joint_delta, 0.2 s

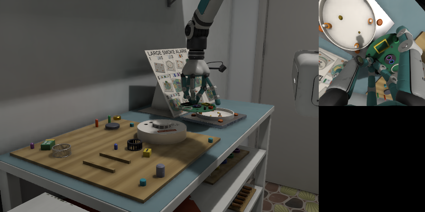R joints 44 47 91 3 46 -103, 481 -389 92, -2 7 -100, 54 84 4, 1, tips 0 -7 145, 89 -29 145, 5 7 146, -6 7 147, -91 -30 145. Torso joints 753. Base. Camera 187 655 326, 38 -90 -23, -92 -39 0

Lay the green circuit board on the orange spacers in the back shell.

R544546416491547402521t499527479i501500500m483476477r517479480l500500500
